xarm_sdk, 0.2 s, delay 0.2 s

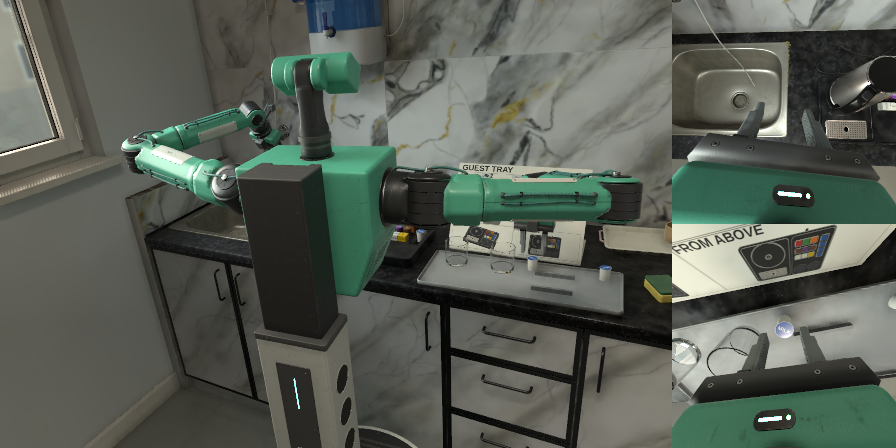R 534 -451 73, 0 0 -100, -10 -100 0, 46. L 581 431 345, 59 -1 -81, -22 -96 -15, 56. Base. Camera -943 -517 804, 83 40 -39, 40 -91 -10
right.set_servo_cartesian([534.0, -450.7, 72.5, 180.0, -0.1, -5.5])
right.set_gripper_position(357)
left.set_servo_cartesian([581.0, 431.0, 345.2, -169.5, -34.5, -18.9])
left.set_gripper_position(436)
base.move(0.0, 0.0, 0.0)

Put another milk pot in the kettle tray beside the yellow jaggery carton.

right.set_servo_cartesian([533.9, -451.2, 58.9, 179.9, -0.1, -5.5])
left.set_servo_cartesian([581.1, 431.1, 345.1, -169.4, -34.5, -19.0])
base.move(0.0, -0.1, 0.0)
